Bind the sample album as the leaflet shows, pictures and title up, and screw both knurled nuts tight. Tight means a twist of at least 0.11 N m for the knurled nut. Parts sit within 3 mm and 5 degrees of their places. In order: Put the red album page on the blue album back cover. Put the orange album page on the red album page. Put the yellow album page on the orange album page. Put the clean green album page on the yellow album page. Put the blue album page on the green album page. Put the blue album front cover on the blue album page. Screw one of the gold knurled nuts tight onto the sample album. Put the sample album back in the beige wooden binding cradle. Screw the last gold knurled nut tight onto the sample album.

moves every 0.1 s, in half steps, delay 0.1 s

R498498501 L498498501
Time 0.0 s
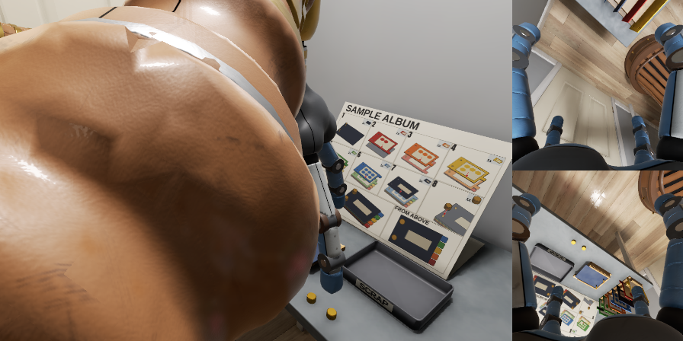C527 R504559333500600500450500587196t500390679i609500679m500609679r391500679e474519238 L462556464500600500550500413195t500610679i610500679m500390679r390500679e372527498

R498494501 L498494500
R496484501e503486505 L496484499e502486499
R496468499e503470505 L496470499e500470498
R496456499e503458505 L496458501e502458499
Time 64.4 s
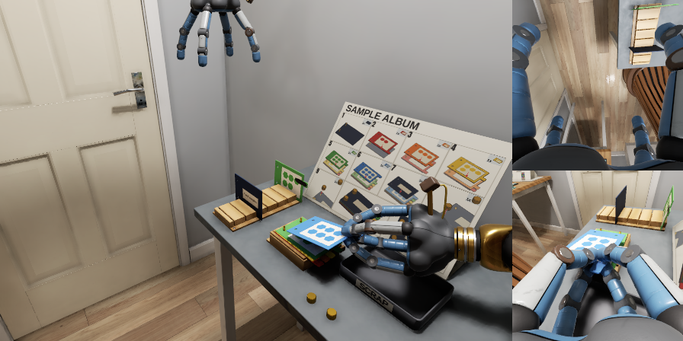C527 R547601380414523545545576547001t500490678i510500677m499511678r489501677e573543258 L472526482500600500597500477195t500610679i610500679m500390679r390500679e377470440

hold
hold
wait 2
R499500498
Rm503470478r529496479
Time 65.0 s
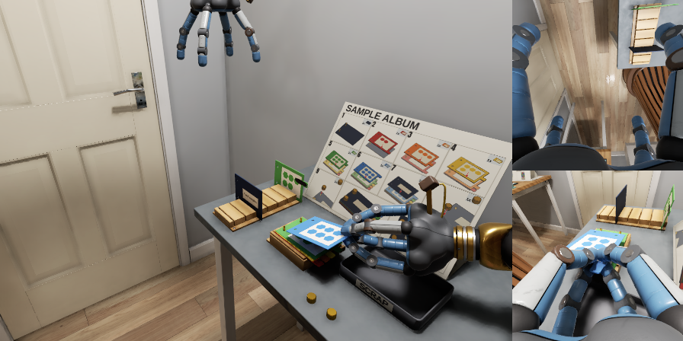C527 R547601381414524545546576547001t500490678i510500677m499511678r489501677e573543258 L472526482500600500597500477195t500610679i610500679m500390679r390500679e377470440

hold
hold
R492500508
R485502521498500501500
R480504524
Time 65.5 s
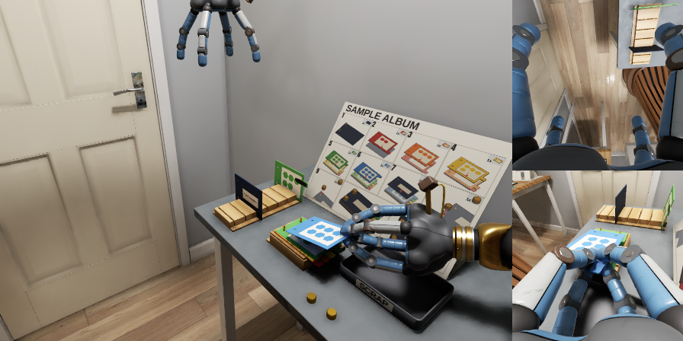C527 R546601382414524545546576547001t500490678i510500677m500511678r489501677e573543259 L472526482500600500597500477195t500610679i610500679m500390679r390500679e377470440

R482502523498500500500
R486500517
R491500510500500500500
R493502503
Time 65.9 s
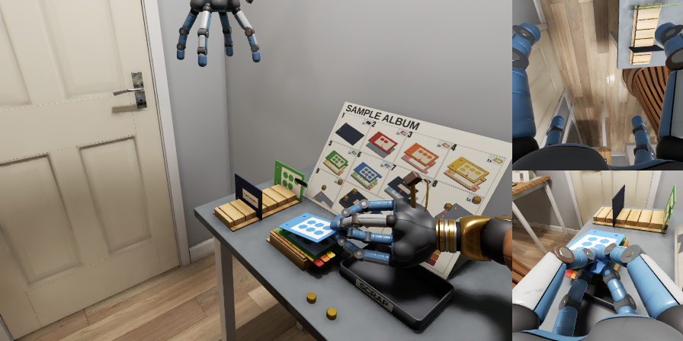C527 R542602387414524544545577546001t500490678i510500677m500511678r489501677e571543266 L472526482500600500597500477195t500610679i610500679m500390679r390500679e377470440

R496502499i473502481r529495479
R499502498
R499504498
hold
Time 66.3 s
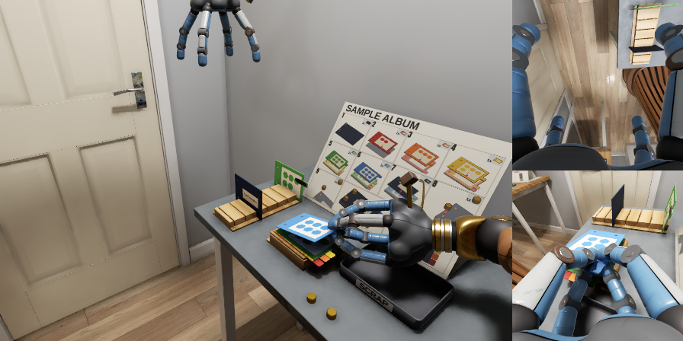C527 R542603388414524545545577545001t500490678i510500677m500511678r489500677e571543266 L472526482500600500597500477195t500610679i610500679m500390679r390500679e377470440

R499500496
R501500496
R502500499498500500500
R500498498496500499500
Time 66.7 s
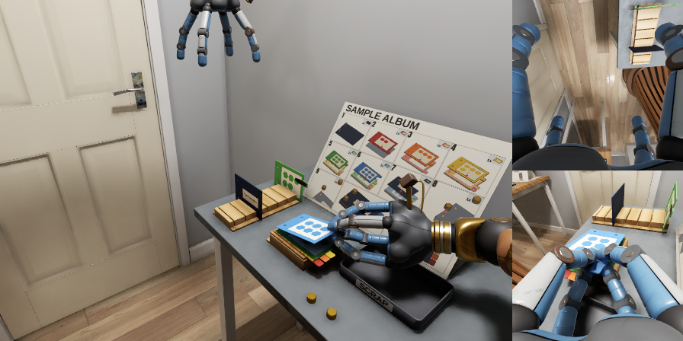C527 R542604388414524545545577545001t500490678i510500677m500511678r489500677e571543267 L472526482500600500597500477195t500610679i610500679m500390679r390500679e377470440

R496498499495500497500
R496496499495500495500
R498494500495500495500
Re511488507
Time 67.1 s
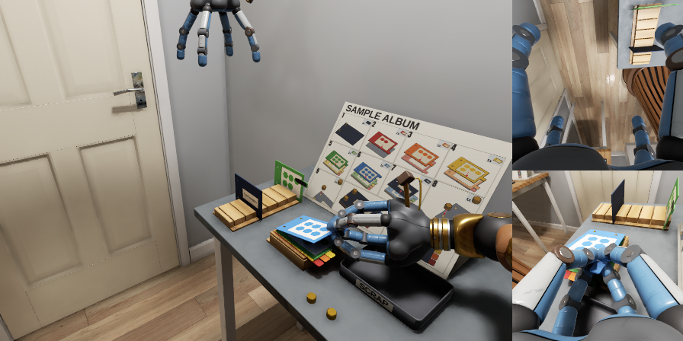C527 R541604388414527544546578543001t500490678i510500677m500511678r489500677e572542266 L472526482500600500597500477195t500610679i610500679m500390679r390500679e377470440

R499498498498500500500
hold
hold
Rt500516489i479502486m503477484r522496485
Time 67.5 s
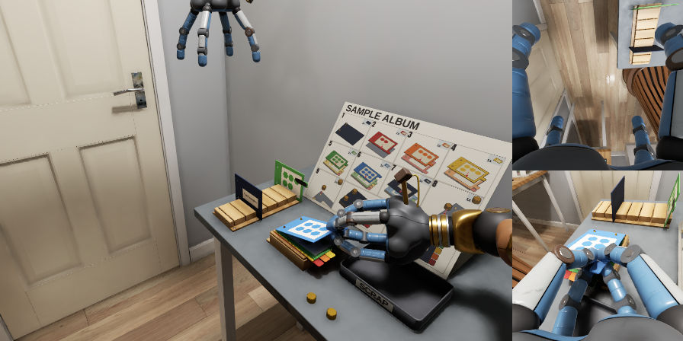C527 R541604389415529543547578541001t500490678i511500677m500511678r489501677e573541266 L472526482500600500597500477195t500610679i610500679m500390679r390500679e377471440

Rt500506497i493501496m501492496r508498496
Rt500499500i501500500m500501500r499500500
Rt500499500i501500500m500501500r499500500
Rt500499499i501500499m500501499r499500499
Rt500498499i502500499m501501499r499499499
Rt500494500i505501500m501505500r495499500
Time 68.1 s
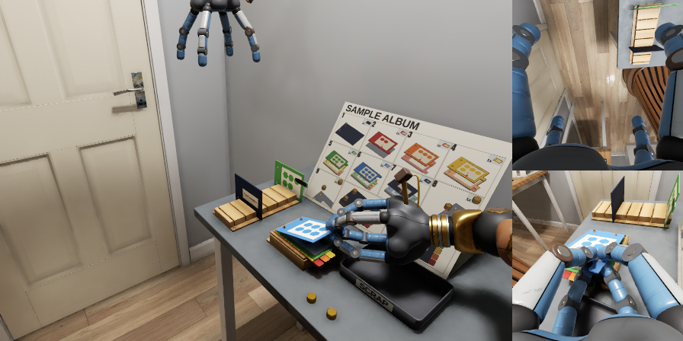C527 R541604389415529543547578541007t500487678i513499677m499513678r486501678e573541266 L472526482500600500597500477195t500610679i610500679m500390679r390500679e377471440

Rt500489500i511501501m501509500r489499500
Rm500509501r489499501
Ri506500501r493500501
R501498496499500498500t500499501i502500501r498500501
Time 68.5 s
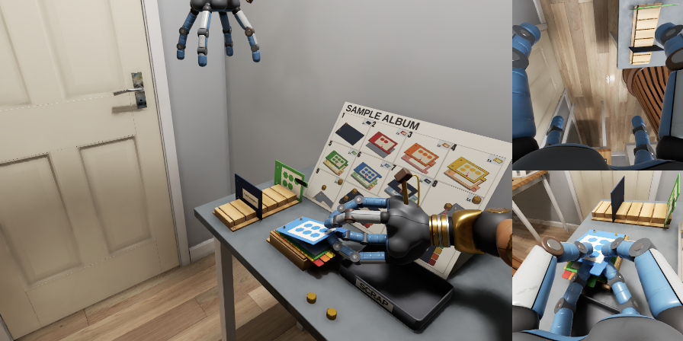C527 R541604389415529543547578541027t500476678i523500678m500522679r476500678e573541266 L472526482500600500597500477195t500610679i610500679m500390679r390500679e377471440

R504498491492500492500
R510498484482500488500
R517498471481500485500
R523500462483500486500
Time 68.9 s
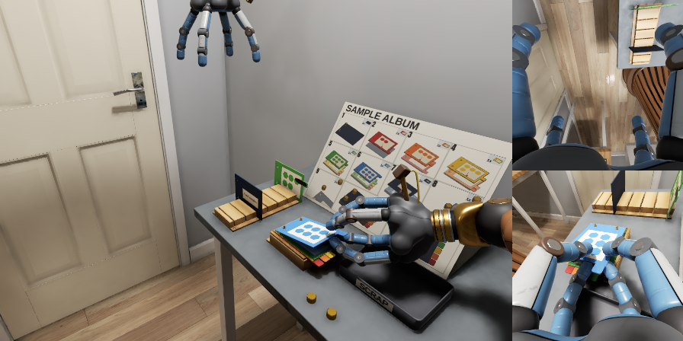C527 R544604385417540540554578533028t500476679i524500679m500523679r476500679e578537263 L472526482500600500597500477195t500610679i610500679m500390679r390500679e377471440

R528498457482500488500
R528492459486498489500t500503500i498500500m500497500r502500500e529464482
R513468478504494484500t500503499i497500499m500496499r503500499e527466480
R499448498521492480500t500507496i490500495m500490495r509500495e521476478
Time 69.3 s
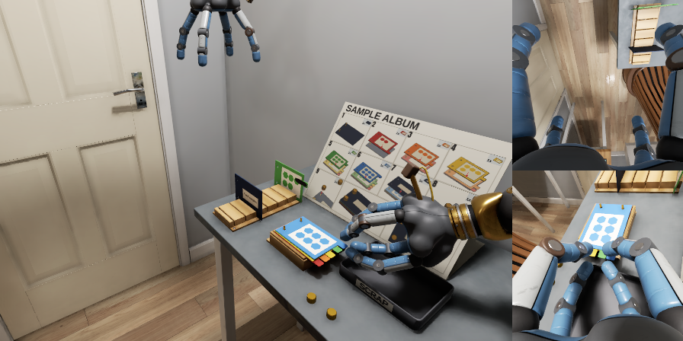C527 R549603378421551536560575527025t500478679i523500679m500522679r477500679e583531258 L472526482500600500597500477195t500610679i610500679m500390679r390500679e377471440

R486448509527490480500t500501500i499500500m500499500r501500500e513484480
R480456514527490480500t500503499i496500498m500495498r504500498e507492489
R474470516527490480500t500506498i493500497m500492496r508500497e501498494
R469478519527490480500t500498501i502500502m500503502r498500502e498504500
